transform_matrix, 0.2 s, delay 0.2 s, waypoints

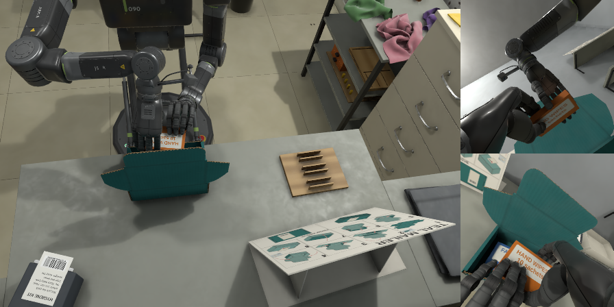R 516 -4 954, -10 2 -99, 97 -20 -11, 69, tips 15 4 125, 21 88 126, 4 88 125, -13 89 122, -28 85 110. L 502 40 954, 97 -22 -4, -2 9 -100, 9, tips 16 -33 125, 22 -57 125, 4 -57 125, -13 -56 121, -28 -54 109. Base. Camera 1074 31 1800, -49 16 -86, 16 98 9
right matrix: 0.200 0.974 -0.105 0.516 0.980 -0.199 0.022 -0.004 0.001 -0.107 -0.994 0.954; gripper: 0.069; thumb: 0.015 0.004 0.125; index: 0.021 0.088 0.126; middle: 0.004 0.088 0.125; ring: -0.013 0.089 0.122; little: -0.028 0.085 0.110
left matrix: -0.222 -0.023 0.975 0.502 -0.972 0.087 -0.219 0.040 -0.080 -0.996 -0.042 0.954; gripper: 0.009; thumb: 0.016 -0.033 0.125; index: 0.022 -0.057 0.125; middle: 0.004 -0.057 0.125; ring: -0.013 -0.056 0.121; little: -0.028 -0.054 0.109
base: 0.000 0.000 0.000

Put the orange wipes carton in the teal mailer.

right matrix: 0.201 0.974 -0.105 0.516 0.980 -0.199 0.021 -0.004 0.000 -0.107 -0.994 0.954; gripper: 0.054; thumb: 0.016 0.027 0.124; index: 0.021 0.076 0.126; middle: 0.004 0.080 0.124; ring: -0.012 0.086 0.122
left matrix: -0.218 -0.025 0.976 0.502 -0.973 0.084 -0.215 0.040 -0.077 -0.996 -0.042 0.954; gripper: 0.014; thumb: 0.016 -0.030 0.125; index: 0.022 -0.061 0.125; middle: 0.004 -0.060 0.125; ring: -0.013 -0.059 0.121; little: -0.028 -0.057 0.109
base: 0.000 0.001 0.000
